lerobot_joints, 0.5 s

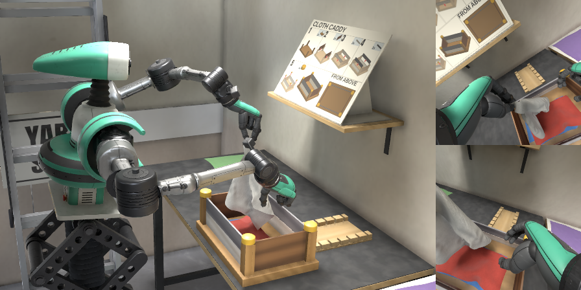R joints 94 98 -85 110 -72 51 -166, 464 -380 1004, -1 44 -90, 100 1 -1, 40, tips 15 19 125, 24 74 126, 6 75 126, -9 40 66, -21 39 60. L joints 123 -9 -87 73 78 -87 86, 465 -212 1136, 0 -11 -99, -100 -1 0, 0, tips 13 -40 125, 24 -49 125, 7 -51 127, -10 -43 56, -22 -42 51. Torso joints 242. Base. Camera -215 -1569 1660, 37 87 -34, 92 -38 2
{"right_j1.pos": 93.9, "right_j2.pos": 98.2, "right_j3.pos": -84.8, "right_j4.pos": 109.5, "right_j5.pos": -71.6, "right_j6.pos": 50.8, "right_j7.pos": -166.0, "right_grip.pos": 42, "right_thumb_x.pos": 14.8, "right_thumb_y.pos": 19.1, "right_thumb_z.pos": 124.7, "right_index_x.pos": 24.2, "right_index_y.pos": 74.3, "right_index_z.pos": 125.7, "right_middle_x.pos": 6.1, "right_middle_y.pos": 74.9, "right_middle_z.pos": 125.7, "right_ring_x.pos": -9.5, "right_ring_y.pos": 39.9, "right_ring_z.pos": 66.3, "right_little_x.pos": -21.0, "right_little_y.pos": 39.3, "right_little_z.pos": 59.9, "left_j1.pos": 122.6, "left_j2.pos": -9.3, "left_j3.pos": -87.0, "left_j4.pos": 73.2, "left_j5.pos": 77.8, "left_j6.pos": -86.6, "left_j7.pos": 86.2, "left_grip.pos": 0, "left_thumb_x.pos": 13.5, "left_thumb_y.pos": -39.5, "left_thumb_z.pos": 125.3, "left_index_x.pos": 23.6, "left_index_y.pos": -49.1, "left_index_z.pos": 125.4, "left_middle_x.pos": 6.8, "left_middle_y.pos": -51.4, "left_middle_z.pos": 126.7, "left_ring_x.pos": -10.4, "left_ring_y.pos": -42.7, "left_ring_z.pos": 55.9, "left_little_x.pos": -21.9, "left_little_y.pos": -41.6, "left_little_z.pos": 50.9, "t1.pos": 242.4, "forward.pos": 0.0, "left.pos": 0.0, "turn_left.pos": 0.0}

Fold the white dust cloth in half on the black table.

{"right_j1.pos": 94.2, "right_j2.pos": 99.3, "right_j3.pos": -85.4, "right_j4.pos": 108.7, "right_j5.pos": -66.7, "right_j6.pos": 50.2, "right_j7.pos": -168.3, "right_grip.pos": 43, "right_thumb_x.pos": 14.8, "right_thumb_y.pos": 19.2, "right_thumb_z.pos": 124.8, "right_index_x.pos": 24.2, "right_index_y.pos": 74.2, "right_index_z.pos": 125.7, "right_middle_x.pos": 6.1, "right_middle_y.pos": 74.9, "right_middle_z.pos": 125.8, "right_ring_x.pos": -9.5, "right_ring_y.pos": 39.9, "right_ring_z.pos": 66.4, "right_little_x.pos": -20.8, "right_little_y.pos": 39.3, "right_little_z.pos": 59.8, "left_j1.pos": 124.0, "left_j2.pos": -9.7, "left_j3.pos": -85.4, "left_j4.pos": 71.9, "left_j5.pos": 78.6, "left_j6.pos": -87.1, "left_j7.pos": 85.6, "left_grip.pos": 0, "left_thumb_x.pos": 20.4, "left_thumb_y.pos": -83.0, "left_thumb_z.pos": 100.0, "left_index_x.pos": 17.3, "left_index_y.pos": -28.8, "left_index_z.pos": 114.9, "left_middle_x.pos": 3.4, "left_middle_y.pos": -29.2, "left_middle_z.pos": 112.3, "left_ring_x.pos": -10.6, "left_ring_y.pos": -42.9, "left_ring_z.pos": 55.8, "left_little_x.pos": -21.4, "left_little_y.pos": -41.6, "left_little_z.pos": 50.8, "t1.pos": 241.5, "forward.pos": 0.1, "left.pos": 0.0, "turn_left.pos": 0.0}
